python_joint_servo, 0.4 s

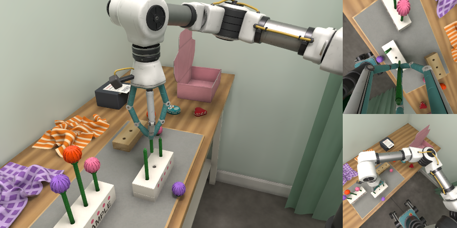R joints 103 11 -82 83 -86 101 -56, 514 93 979, 2 -1 -100, 63 -78 2, 4, tips 0 -10 198, 6 3 198, -7 4 198. Torso joints 268. Camera 205 543 1362, 41 -75 -51, -88 -48 -1
arm.servo_j([1.799, 0.196, -1.424, 1.447, -1.499, 1.759, -0.984])
arm.gripper.move(0.004)
arm.move_thumb(0.000, -0.010, 0.198)
arm.move_index(0.006, 0.003, 0.198)
arm.move_middle(-0.007, 0.004, 0.198)
torso.move(0.268)

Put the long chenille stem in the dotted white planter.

arm.servo_j([1.780, 0.189, -1.432, 1.480, -1.504, 1.744, -0.946])
arm.gripper.move(0.000)
arm.move_thumb(0.000, -0.001, 0.195)
arm.move_index(-0.005, -0.003, 0.193)
arm.move_middle(0.005, -0.003, 0.193)
